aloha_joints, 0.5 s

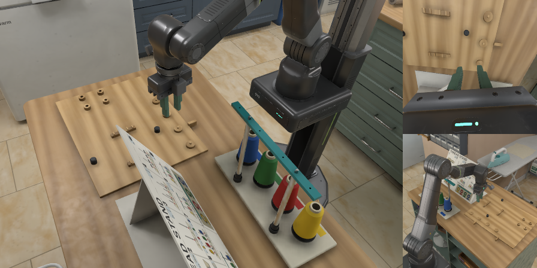R joints -11 37 75 0 68 89, 594 36 152, -1 0 -100, -98 -20 1, 31. Torso joints 464. Base. Camera 902 659 764, -38 -58 -72, -86 52 4
[-0.188, 0.641, 1.318, 0.005, 1.187, 1.551, 0.28, 0.464, 0.000, 0.000, 0.000]

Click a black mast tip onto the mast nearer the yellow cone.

[-0.064, 0.762, 1.330, -0.004, 1.050, 1.373, 0.28, 0.464, 0.000, 0.000, 0.000]
